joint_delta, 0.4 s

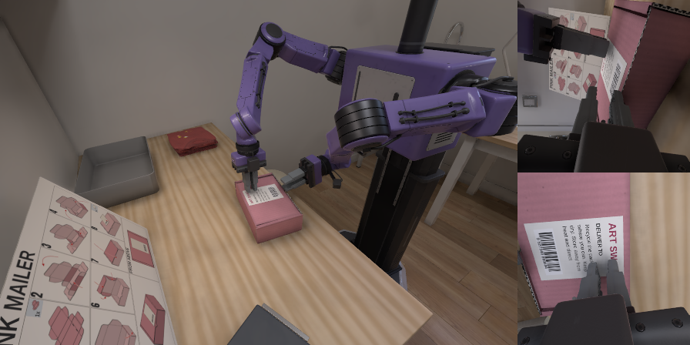R joints 116 16 47 92 -44 -60 -21, 522 -59 84, 4 10 -99, 100 5 4, 13. L joints 92 -10 46 115 -96 -153 117, 413 -21 86, 98 6 -17, -17 -1 -98, 19. Torso joints 741. Base. Camera 707 511 550, -29 -77 -57, -92 38 -5

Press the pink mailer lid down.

R503507489541468530523500 L629527353668512540663501 B500500500
